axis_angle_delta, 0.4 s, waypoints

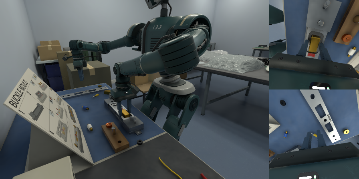R 448 -298 933, -1 1 -100, -34 -94 0, 19. L 339 103 844, 0 1 -100, 100 -1 0, 37. Base. Camera 590 646 1188, -46 -81 -36, -86 50 -3

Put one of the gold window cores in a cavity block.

right position: -6.7 1.9 -1.9; rotation: 0.00 0.00 -1.00 10.4; gripper: 4.8
left position: 0.5 0.8 4.6; rotation: 0.43 0.64 0.64 0.1
base: 0.0 0.0 0.0
